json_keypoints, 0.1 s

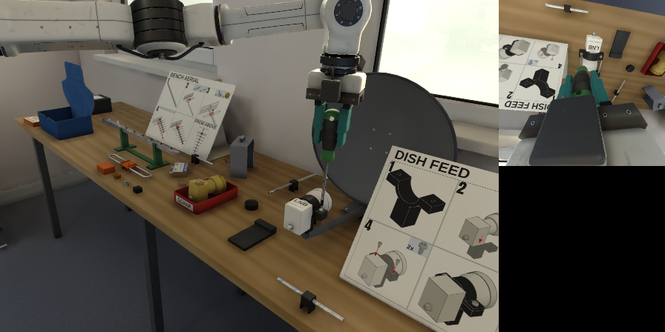R 798 -493 302, 0 0 -100, -19 98 0, 33. Base. Camera 169 -772 526, 74 55 -39, 61 -79 2
{"arm": {"points": [798.1, -493.5, 421.8, 802.5, -519.5, 301.8, 792.5, -467.5, 301.8]}, "base": [0.0, 0.0, 0.000]}

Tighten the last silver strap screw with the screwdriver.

{"arm": {"points": [798.3, -493.3, 422.0, 804.5, -500.5, 301.9, 791.2, -485.5, 302.0]}, "base": [-0.2, 0.0, 0.000]}
